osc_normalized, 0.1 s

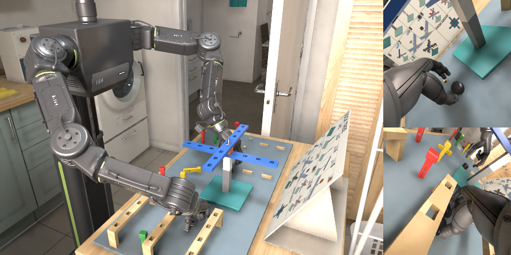R 548 -206 847, 0 0 -100, -1 100 0, 26, tips 13 12 91, 13 66 91, 5 36 63, -8 34 56, -18 33 50. L 547 90 897, 0 0 -100, -99 16 0, 47, tips 12 -9 104, 20 -69 106, 5 -69 105, -8 -34 55, -18 -33 50. Base. Camera 860 -811 1476, -41 80 -43, 89 45 -2

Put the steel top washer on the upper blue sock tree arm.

[0.000, 0.000, 0.000, 0.000, 0.000, 0.000, 0.47, 0.000, 0.029, 0.000, 0.001, -0.028, 0.003, 0.000, 0.000, 0.000, 0.000, 0.000, 0.000, 0.000, 0.000, 0.000, 0.007, -0.001, -0.049, 0.000, 0.000, 0.000, -0.16, 0.000, 0.000, 0.000, 0.000, 0.000, 0.000, 0.000, 0.000, 0.000, 0.000, 0.000, 0.000, 0.000, 0.000, 0.000, 0.000, 0.000, 0.000]
